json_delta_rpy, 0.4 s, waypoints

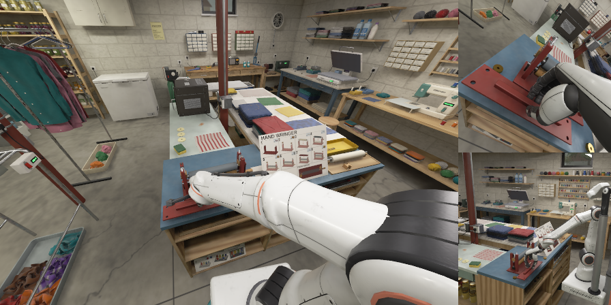R 460 210 61, 2 2 -100, 99 15 3, 12, tips 22 50 176, 34 83 178, 8 83 177, -14 61 80, -31 60 72. Base. Camera 26 143 676, 78 -13 -62, -16 -99 0

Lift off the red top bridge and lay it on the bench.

{"arm": {"position": {"x": -0.4, "y": -1.0, "z": -22.8}, "rotation": {"roll": -0.5, "pitch": 0.6, "yaw": -0.5}, "grip": 0.00, "thumb": {"thumb_x": 3.5, "thumb_y": 29.0, "thumb_z": -11.0}, "index": {"index_x": -2.8, "index_y": -15.6, "index_z": -5.9}, "middle": {"middle_x": -0.6, "middle_y": -14.1, "middle_z": -6.3}, "ring": {"ring_x": -0.5, "ring_y": -0.3, "ring_z": -0.3}, "little": {"little_x": 0.6, "little_y": 0.0, "little_z": -0.1}}}
